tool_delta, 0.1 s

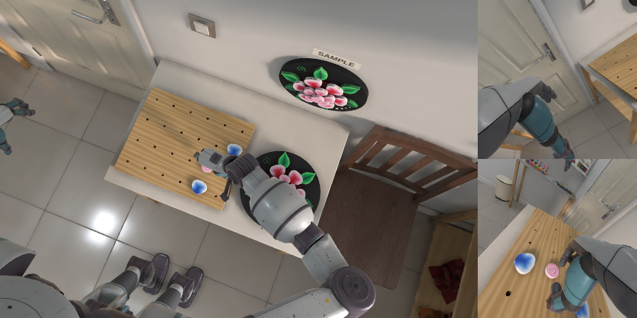R -85 1353 287, 1 100 2, -81 0 58, 25, tips 24 26 133, 25 89 135, 9 54 93. L -701 1176 370, 0 100 1, -36 1 -93, 119, tips 22 14 152, 30 -130 154, 6 -130 154. Base. Camera 1412, 0 97 23, 100 0 0

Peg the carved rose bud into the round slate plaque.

R508523509500501476500t500499500i500500500m500500499 L500500500500500500500 B500500500
